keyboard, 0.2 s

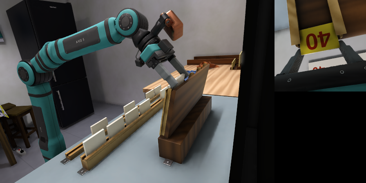R 111 116 464, 54 75 -38, 57 0 82, 86. Camera 373, -3 30 95, 99 11 0

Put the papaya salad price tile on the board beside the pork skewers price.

> z10
